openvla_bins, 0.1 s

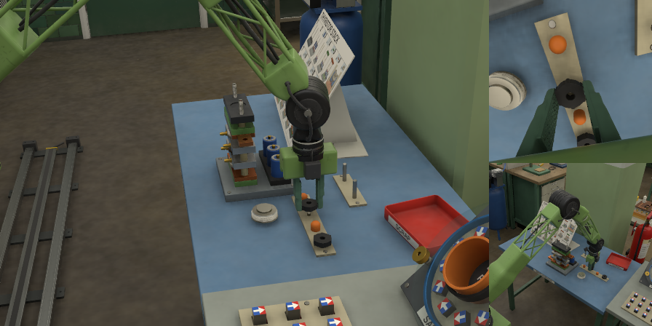R 137 95 1463, 6 89 46, 99 -12 10, 34. Base. Camera 793, -5 -89 -46

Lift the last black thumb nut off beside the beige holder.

128 131 130 128 128 128 0 128 128 128
